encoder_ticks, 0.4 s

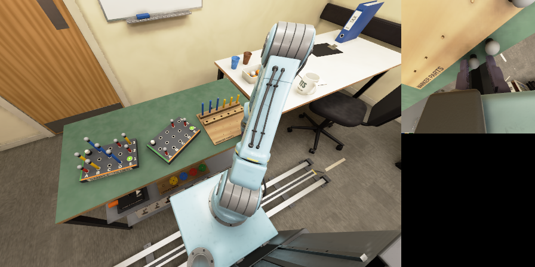R joints 45 38 0 131 -4 11 -17, 330 -268 22, 1 -1 -100, -50 -87 0, 30. Torso joints 481. Camera 6 153 698, 52 -25 -81, -43 -90 0
2559,2485,2050,3540,2002,2178,1858,30,481

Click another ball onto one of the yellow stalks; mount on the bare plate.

2559,2486,2050,3540,2002,2178,1858,0,480
